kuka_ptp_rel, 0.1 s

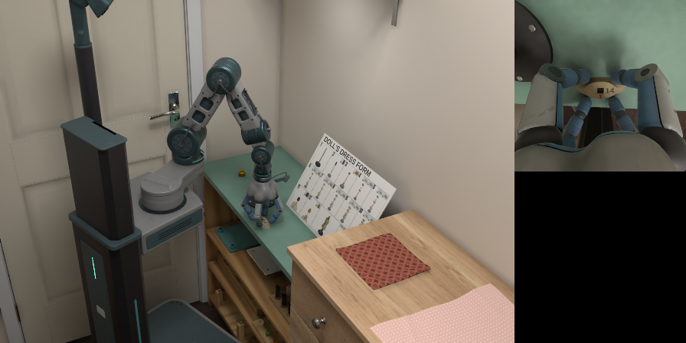R joints -17 75 22 138 0 19 93, 356 -172 20, 0 0 -100, -88 -48 0, 51, tips 0 -35 157, 35 0 157, 0 35 157, -35 0 157. Torso joints 560. Base. Camera -1000 -1467 1300, 62 60 -50, 70 -71 0

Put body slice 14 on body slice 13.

PTP_REL {A1 -0.03, A2 1.05, A3 -0.58, A4 1.22, A5 -0.02, A6 -0.66, A7 -0.01}
GRIP(52.3)
